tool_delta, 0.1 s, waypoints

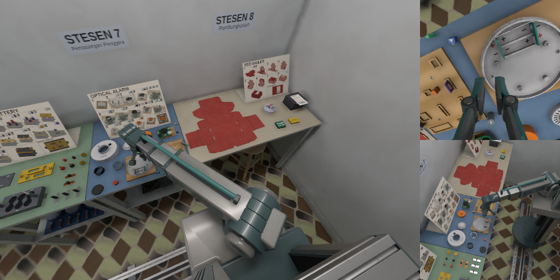R -359 755 422, 0 100 0, -100 0 2, 14. Base. Camera 830, 0 81 59, 100 0 0

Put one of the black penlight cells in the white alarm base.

R436478493500500567510 B500499500
